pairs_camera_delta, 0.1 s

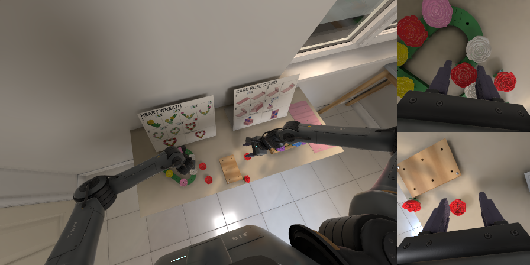R 286 105 801, -30 36 88, -5 -93 36, 57. L -64 192 832, 1 19 98, 100 1 -1, 46. Base. Camera 893, 0 -36 -93

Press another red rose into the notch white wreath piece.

R: position x=+1 y=+0 z=+0 | L: position x=+0 y=+2 z=+5 rotation rx=+0.1 ry=+0.1 rz=+0.0 grip=-10 | base forward=+0 left=+0 turn_left=+0.0
